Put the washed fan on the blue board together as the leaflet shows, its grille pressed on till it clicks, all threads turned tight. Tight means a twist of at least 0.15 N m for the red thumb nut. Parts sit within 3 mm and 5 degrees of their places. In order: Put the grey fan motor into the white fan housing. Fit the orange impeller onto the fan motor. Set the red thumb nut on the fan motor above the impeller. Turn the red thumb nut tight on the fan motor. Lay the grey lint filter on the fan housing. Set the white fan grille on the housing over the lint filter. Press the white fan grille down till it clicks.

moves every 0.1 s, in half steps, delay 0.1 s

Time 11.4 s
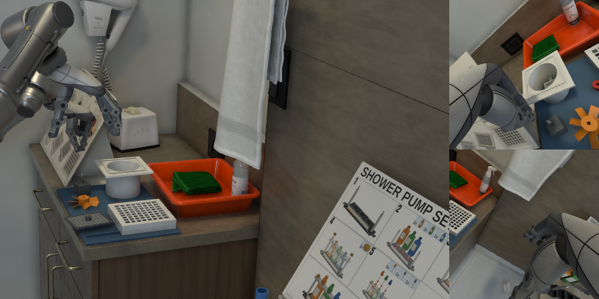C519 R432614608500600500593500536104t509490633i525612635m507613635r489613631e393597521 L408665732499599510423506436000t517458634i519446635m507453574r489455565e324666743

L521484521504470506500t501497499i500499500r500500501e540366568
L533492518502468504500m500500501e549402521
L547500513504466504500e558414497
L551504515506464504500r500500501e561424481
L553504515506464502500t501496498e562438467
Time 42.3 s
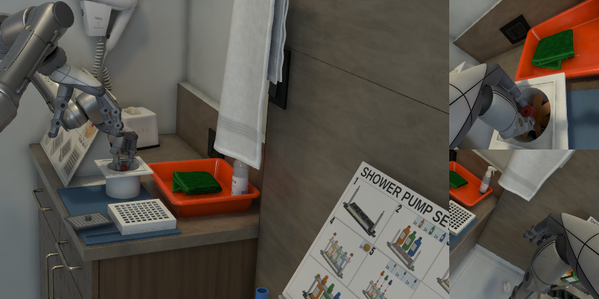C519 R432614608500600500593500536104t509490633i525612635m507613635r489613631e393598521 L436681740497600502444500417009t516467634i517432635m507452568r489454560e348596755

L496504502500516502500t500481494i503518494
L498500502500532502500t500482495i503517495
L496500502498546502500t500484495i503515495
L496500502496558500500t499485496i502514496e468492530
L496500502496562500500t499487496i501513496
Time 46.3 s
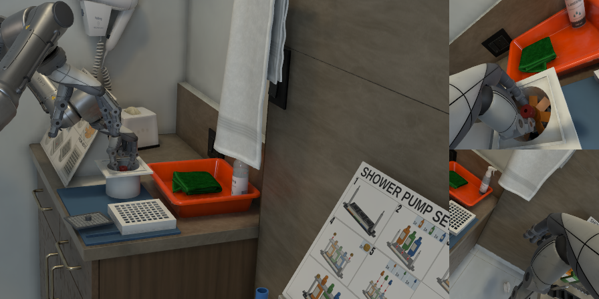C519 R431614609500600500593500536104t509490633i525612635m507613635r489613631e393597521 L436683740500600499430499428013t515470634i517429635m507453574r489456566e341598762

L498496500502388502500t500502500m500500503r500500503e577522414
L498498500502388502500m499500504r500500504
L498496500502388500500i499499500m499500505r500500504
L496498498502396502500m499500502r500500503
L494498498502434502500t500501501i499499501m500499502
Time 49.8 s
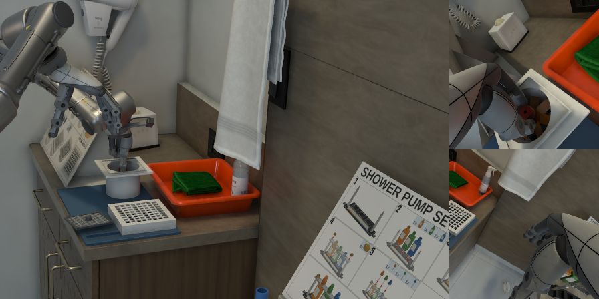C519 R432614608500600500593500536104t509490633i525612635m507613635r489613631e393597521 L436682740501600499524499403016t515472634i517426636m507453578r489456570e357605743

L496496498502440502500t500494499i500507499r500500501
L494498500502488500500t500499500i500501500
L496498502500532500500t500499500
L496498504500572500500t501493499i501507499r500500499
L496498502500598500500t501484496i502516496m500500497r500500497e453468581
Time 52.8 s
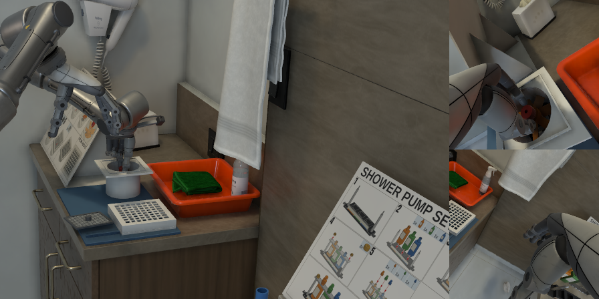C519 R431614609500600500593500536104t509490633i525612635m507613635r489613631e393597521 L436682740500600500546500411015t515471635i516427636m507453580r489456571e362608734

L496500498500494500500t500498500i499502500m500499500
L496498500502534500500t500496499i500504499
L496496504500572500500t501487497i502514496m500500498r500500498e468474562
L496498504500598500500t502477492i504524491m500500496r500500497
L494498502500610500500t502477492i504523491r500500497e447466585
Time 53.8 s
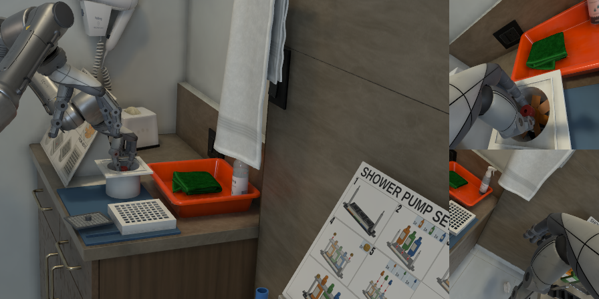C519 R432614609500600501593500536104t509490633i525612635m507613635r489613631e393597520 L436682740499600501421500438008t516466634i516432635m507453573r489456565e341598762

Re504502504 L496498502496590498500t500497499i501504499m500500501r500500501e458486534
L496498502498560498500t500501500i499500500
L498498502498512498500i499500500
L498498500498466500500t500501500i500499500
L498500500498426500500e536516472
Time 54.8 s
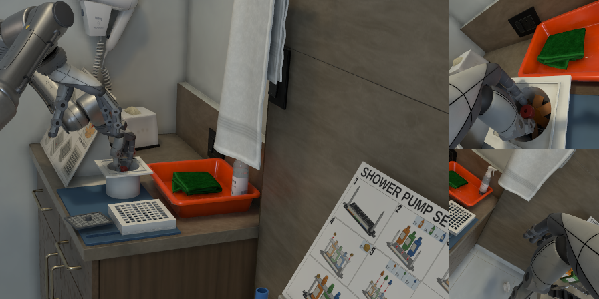C519 R432614609500600500593500536104t509490633i525612635m507613635r489613631e393597520 L436683740501600499464499407015t515471634i517427636m507453574r489456566e347601756

L498498500502388502500m500500502r500500504e572538398
L498496498502392502500t500499500i499502500m500500505r500500503
L496496496502412502500t501496500i500505500
L494498498502440502500
L494498502502488500500t500498500i500503499
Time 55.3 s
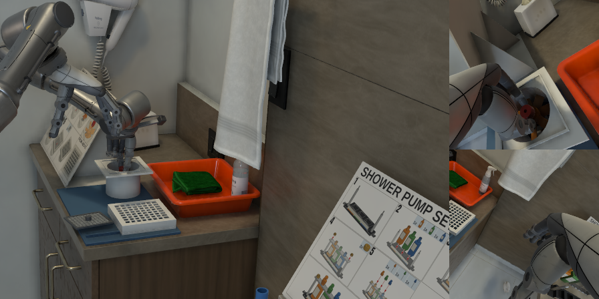C519 R432614608500600500593500536104t509490633i525612635m507613635r489613631e393597521 L436683740500600499551499414013t515470634i516429636m507453580r489456571e362609734

L496496502500532500500t500490498i501511497m500500498r500500499e489488523
L496498502500572500500t502480494i503520493m500500496r500500497
L496498502500598500500t502474491i504525491e455468580
L496498500500610500500t502477491i504522491m500500497r500500497
L496498500500612500500t502478492i504522492m500500497r500500497e437470583
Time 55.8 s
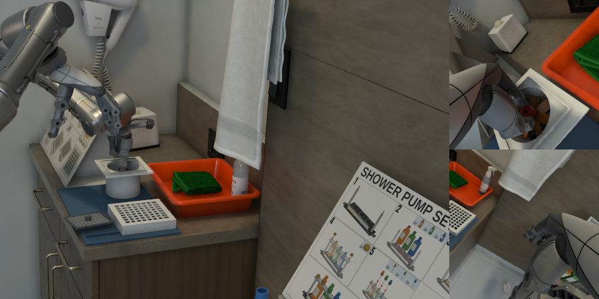C519 R432614609500600500593500536104t509490633i525612635m507613635r489613631e393597520 L436682740500600500502500400008t516467634i516432635m507453576r489456568e358605742

L496498500498612500500t501480494i503520493m500500497r500500497
L496498502498614500500t501481494m500500497r500500497e434478574
L496498502496612498500t501483495i503518494m500500497r500499497
L496498502496608498500t501488496i502513496r500500498e439484555
L496498502498590498500t500496499i501504499m500500501r500500501
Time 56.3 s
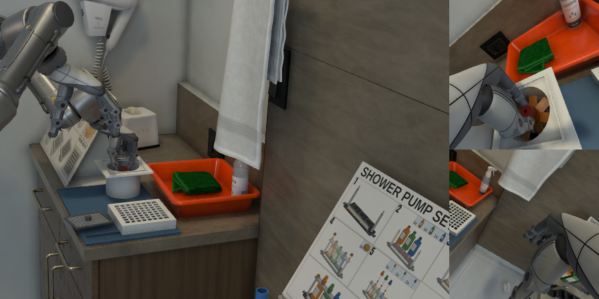C519 R431614609500600500593500536104t509490633i525612635m507613635r489613631e393597520 L436682740500600500411500455009t516467634i517432635m507453572r489456563e338597765

L496498502498562498500t500501500i500499500
L498498502498512500500
L498498500498466500500t500501500
L498498500498426500500t500501500i500500499e534518472
L500498500500400500500t500503500i500498500
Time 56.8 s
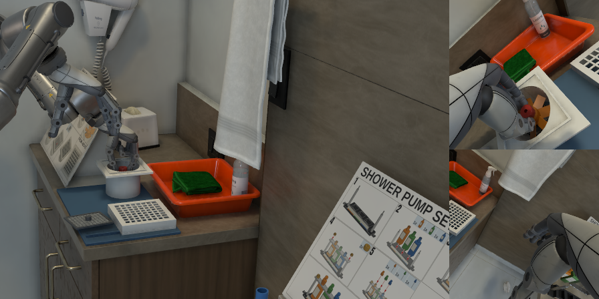C519 R432614609500600500593500536104t509490633i525612635m507613635r489613631e393597520 L436683740500600499412499453012t515469634i516429635m507453573r489456565e337598765

L500498500502390500500i500497500e568522438
L500498498502388500500i500498500e572522426
L498496498502386500500t500502500i500499500m500500502r500501503
L498496498502386500500r500501505e575528406
L498496500502388502500i500499500m499500502
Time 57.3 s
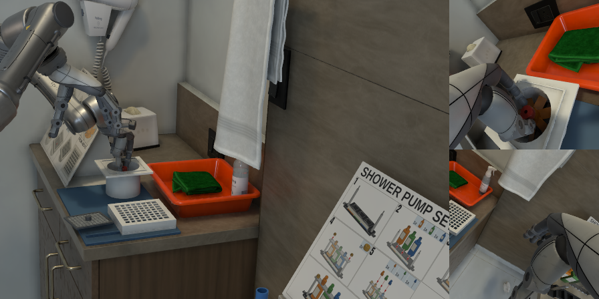C519 R432614609500600500593500536104t509490633i525612635m507613635r489613631e393597521 L436683740501600499494499400016t515472634i517427635m507453575r489457568e354604748

L498496498502396502500m499500502r500500503
L494500498502434502500m500500502
L494500498502474502500m500500502r500500501
Lm500500502
Lm500500502
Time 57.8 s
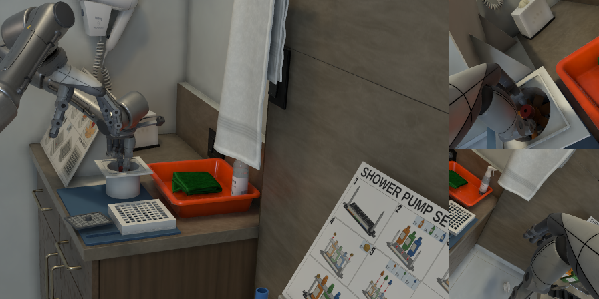C519 R432614608500600500593500536104t509490633i525612635m507613635r489613631e393597521 L436683739500600500543500410017t515472634i517426635m507453577r489457571e362609735

Lm500500502
Lm500500502
L498498502500490500500t500498501i499501501
L498498504500468500500t501497501i500503501
L496498502500476500500t501496500i500504500
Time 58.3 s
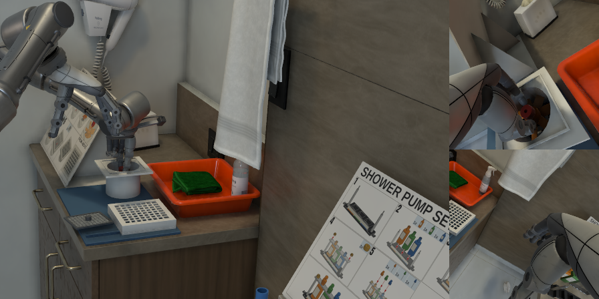C519 R432614608500600500593500536104t509490633i525612635m507613635r489613631e393597520 L436682740500600500549500413016t515472634i516426636m507453580r489457571e362609733

L496498500500512500500i500504499
L496498502500554498500t501488497i501512497m500500498r500499499e477478551
L494498502500588498500t500501500i500501500m500500501r500500501
L494496502498606500500t501490497i502510497m500500499r500500499
L496498502498612500500t501480493i503520493m500500497r500500497e443470585
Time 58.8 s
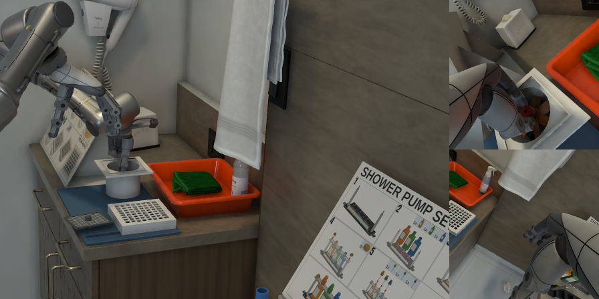C519 R432614609500600500593500536104t509490633i525612635m507613635r489613631e393597520 L436682740500600501512500401011t515468634i516430635m507453579r489457571e359606740

L496500500498614500500t503474491i504525491
L496498500498614500500t502475491i504524491m500500497r500500497e436474574
L496498500498612498500t502475491i504525491m500500497r500500497
L496498500498614498500t502476491i503523491m500500497r500500497
Re504504506 L496498502498602498500t501488496i502512496m500500499r500500499e449486543
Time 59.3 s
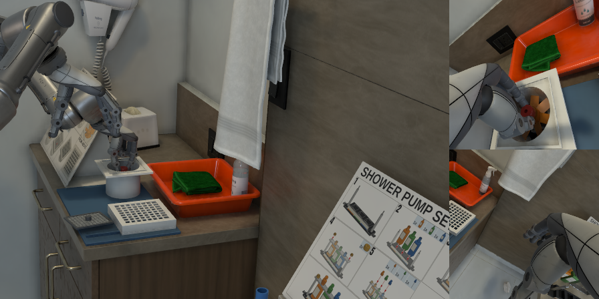C519 R432614608499600501593500536104t509490633i525612635m507613635r489613631e393597520 L436683740499600501421500438007t516466633i516432635m507453575r489457566e342599761

L496498502498578498500t500501500i501501500m500500502r500500502
Li501500500
L498498500498490500500t500501500i501500500
L498498500498444500500t500501500
L498498500498412500500t500501500i500500499e544518466
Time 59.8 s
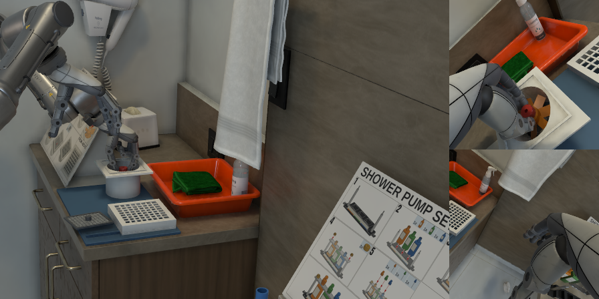C519 R432614609500600500593500536104t509490633i525612635m507613635r489613631e393597520 L436682740500600500405500468011t516468633i517429635m507453576r489457567e335596767

L498498498500394500500t500502500i500499500
L500498498502388500500i500499500e574522430
L498500500502386500500
L500496500502388500500t500501500e575526412
L498496498502388502500m500500501r500500501
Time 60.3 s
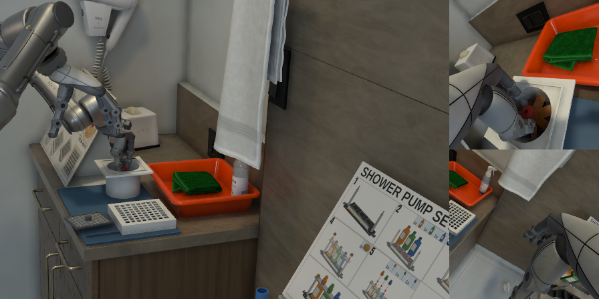C519 R432614608500600500593500536104t509490633i525612635m507613635r489613631e393597520 L436683740501600499474499403013t515470634i518428635m507453576r489456567e349602754

L498496498502388502500
L496498498502400502500t500498501i498501501m500500504r500500504
L496498498502424502500t501497501i499503500
Lt500500501i499501500
L494498500502512500500t501493498i501508498m499500500r499500500
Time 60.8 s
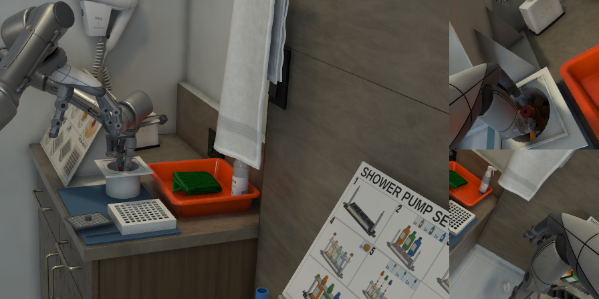C519 R432614608500600500593500536104t509490633i525612635m507613635r489613631e393596520 L436682740500600499555499416012t515469634i516429636m507453580r489457571e363610732

L494498502500554500500t501487496i502513496m500500496r500500497e477476547
L496498504500588500500t501483495i502517495
L496498502500606500500t502481494i503519494r500500497
L496498500500612500500t501480494i503520493m500500497r500500497e441472585
L496498502498612500500t501480494m500500497r500500497
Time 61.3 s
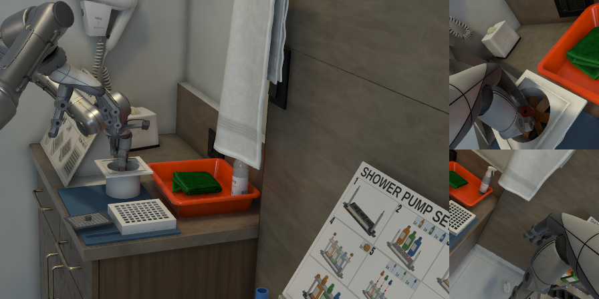C519 R432614609500600501593500536104t509490633i525612635m507613635r489613631e393596520 L436683740500600501492501400009t516467634i517432635m507453576r489457568e356605745

L496498502498614500500t501482494i503518494m500500497r500500497e434478576
L496498502498614500500t501484495i503516495m500500497r500499497
L496498500498614500500t501486496i502514496m500500497r500499497e436482561
L496498502498600498500t500493498i501507498m500500499r500500499
L496498502496578498500t500501500i500501500m500500502r500501502
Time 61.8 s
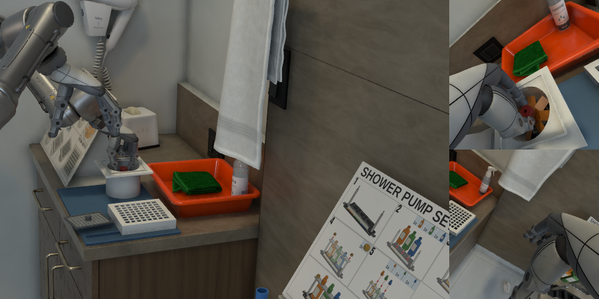C519 R432614609500600500593500536104t509490633i525612635m507613635r489613631e393596520 L436682740499600501407500462009t516467634i516431635m507453571r489456563e337597766

Li500500499
L498498500498490498500t500501500i500500499e504502498
Re506508506 L498498500500444498500t500501500
L498498500500412500500t500501500i500499500
L498498500500394500500t500503500i500498501e565518446
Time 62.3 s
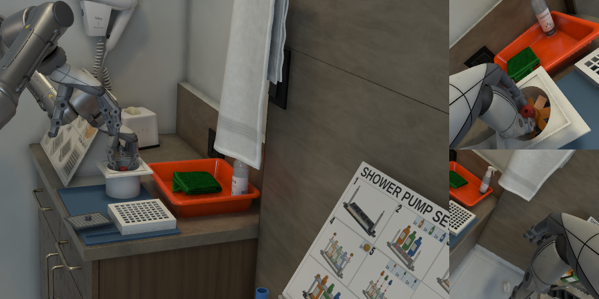C519 R431614609499600500593500536104t509490633i525612635m507613635r489613631e393597520 L436683740500600499416500445012t515469634i516429635m507453574r489457565e338599764

L500496498500388500500
L500496498502386500500m500500501r500500501
L498498498502386502500t500502500i500499500m500500502r500500503e575528410
L498498500502388502500r500500504
L498496500502388502500m499500502r500500504
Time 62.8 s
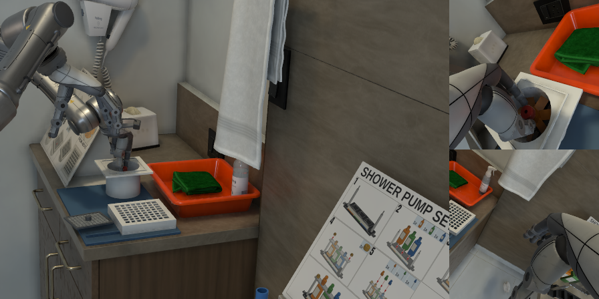C519 R432614608500600500593500536104t509490633i525612635m507613635r489613631e393597520 L436682740501600499494499400016t515472634i516427636m507453575r489457567e352603750

L494498498502412502500m499500502r500500503
L494498498502456502500m500500502
Lm500500502
Lm500500502
L496498500500500500500m500500502
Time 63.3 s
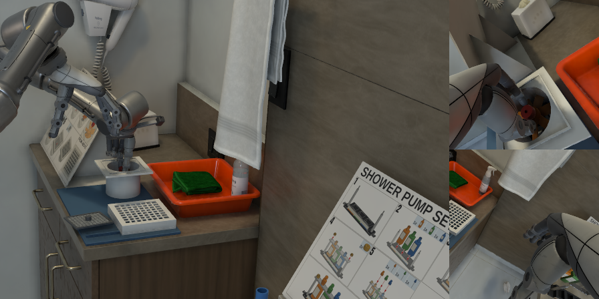C519 R431614609500600500593500536104t509490633i525612635m507613635r489613631e393597521 L436682740500600500543500410017t515473634i517426636m507453578r489457571e361609735

L498498500500488500500t501498501i500504500m500500502
L498498502500468500500t501496501i500505500m500500502
Lt501496500
L496500500500512500500t500496499i500504499e500494502
L496498500500556500500t501490497i501511497m500500498r500500498
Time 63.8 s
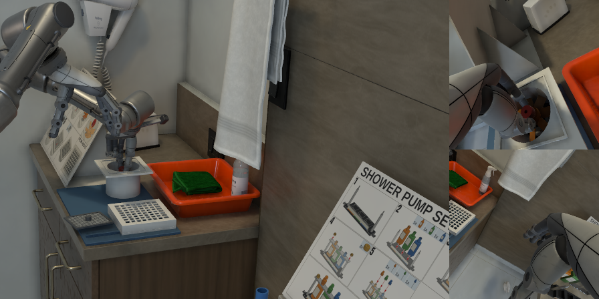C519 R432614608499600500593500536104t509490633i525612635m507613635r489613631e393597521 L436682740500600500554500416011t515469634i517430636m507453580r489457571e364611730

L494498504500588500500t500499500i500502500m499500500r500500501
L494498502500606500500t500494498i501508498m500500499r500500499e447470587
L496498502498612500500t501486496i502514496m500500497r500499497
L496500500498612500500t501483495i502516495r500500497e435472580
L496498500498612498500t501486496i502514495m500500496r500500497
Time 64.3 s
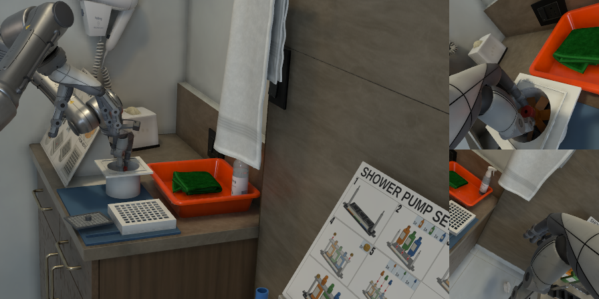C519 R431614608500600501593500536104t509490633i525612635m507613635r489613631e393597520 L436682740499600500471500404009t516467634i516432635m507453578r489456568e353603750

L496498500498612498500t501487497i502513496m500500497r500500497e434480568
L496498502498612500500t501489497i502512496m500500497
L496498502498600500500t500494499i501506499m500500499r500500499
L496498502496578498500t500500499i500500501m500500502r500500502
Lt500501500i500499500
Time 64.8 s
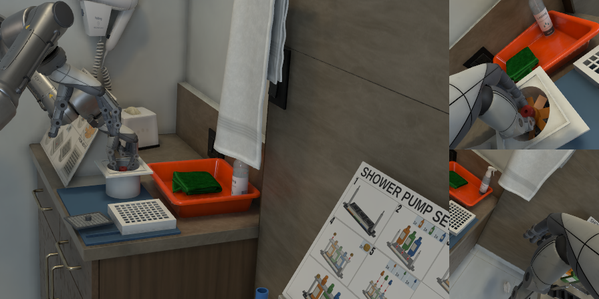C519 R431614609500600500593500536104t509490633i525612635m507613635r489613631e393597520 L436682740499600501405500469009t516468634i516431635m507453574r489456565e337597766

L498498502498488498500e506500496
L498500502498444500500t500501500i500501499
L498500500500412500500t500501500i500500499
Re504504506 L498500498500394500500t500503500i500497500e563522445
L500498498502388500500
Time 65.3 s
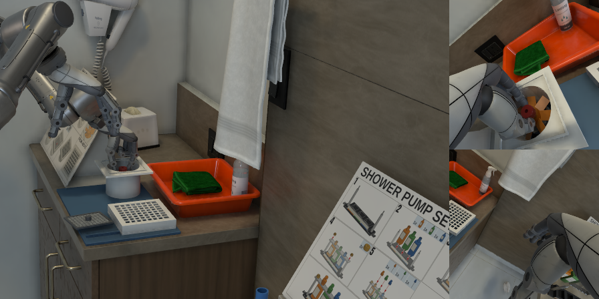C519 R431614609500600500593500536104t509490633i525612635m507613635r489613631e393597520 L435683740500600499422500437012t515469634i516429635m507453576r489456567e338599764

L500496500502386502500t500501500
L498496500502386502500t500501500m500500502r500500502e573530412
L498496500502388502500i500499500r500500503
L498496498502388502500t500501500m500500502e568536394
L496498498502400502500t500498501i499504500m500500503r500500502
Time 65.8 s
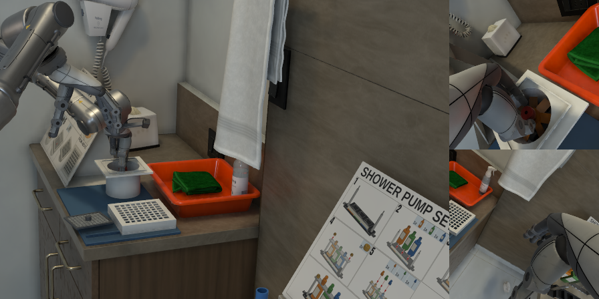C519 R432614608500600500593500536104t509490633i525612635m507613635r489613631e393597520 L436682740501600499514499401016t515471634i517426635m507453578r489456570e355605746

L496498498502424502500t501497501i500505500
Lt501496500i500505500
L494498500502510500500t501495499i501505499
L496498502500554498500t501490497i502510497m500500497r500500498e479480547
L496498504500588500500t501486496i502515495r500500497
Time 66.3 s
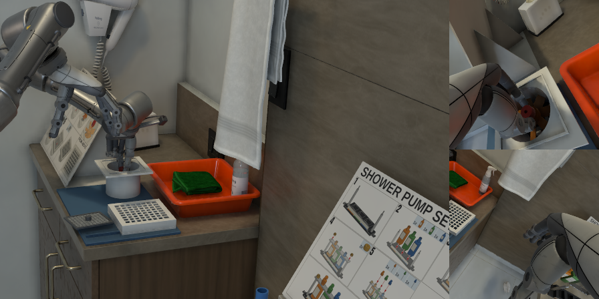C519 R432614608500600500593500536104t509490633i525612635m507613635r489613631e393597520 L436683740500600500546500411010t515468634i517430635m507453580r489456571e363610732

L496496502500606500500t501486496i502515495m500500496r500500497
L496498500500612500500t501483495i502518494m500500497r500500497e441468585
L496498500498614500500t501482494m500500497r500500497
L496498500498614500500t501482494m500500497r500500497e432478576
L496498500498614498500t501484495i503516495m500500497r500499497
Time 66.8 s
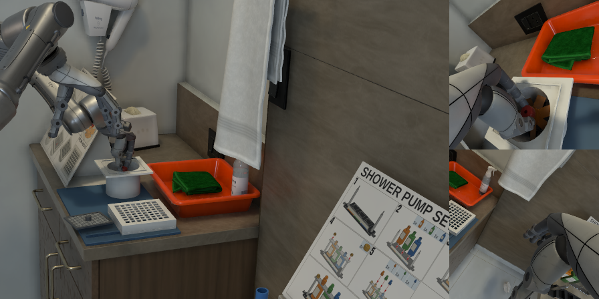C519 R432614608500600501593500536104t509490633i525612635m507613635r489613631e393597520 L436683740499600501443500417008t516467634i516432635m507453574r489456565e346600758

L496496500498612500500t501485495i503515495m500500497r500499497e438484561
L494496502498600500500t500493498i501508498m500500499r500500499
L496498502496578498500t500501500i499500500m500500502r500501502e466486526
hold
L498496502498490498500i500499500
